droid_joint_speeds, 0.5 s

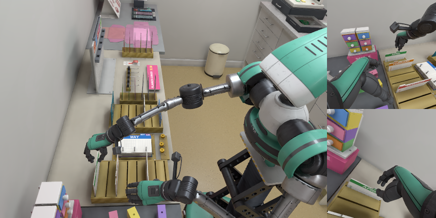R joints 79 4 -68 40 34 -61 51, 730 -59 127, 10 0 -100, 98 -17 10, 13, tips 15 33 124, 23 61 126, 6 61 125, -10 40 66, -21 39 60. L joints 31 24 -14 107 44 -77 37, 548 115 170, 0 -56 -83, -100 0 -1, 96, tips 15 12 123, 21 -106 124, 4 -106 125, -13 -107 122, -28 -104 102. Torso joints 301. Base. Camera 640 632 1001, -18 -73 -65, -98 16 9

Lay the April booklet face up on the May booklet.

[-0.03, -0.02, -0.03, -0.02, -0.03, 0.11, -0.08, 0.87, 0.000, 0.000, 0.000, 0.000, 0.000, 0.000, 0.000, 0.000, 0.000, 0.000, 0.000, 0.000, 0.000, 0.000, 0.000, 0.00, 0.00, 0.00, 0.00, 0.01, 0.00, -0.01, 0.00, 0.000, 0.000, 0.000, 0.000, 0.000, 0.000, 0.000, 0.000, 0.000, 0.000, 0.000, 0.000, 0.000, 0.000, 0.000, 0.000, 0.000, 0.000, 0.000]
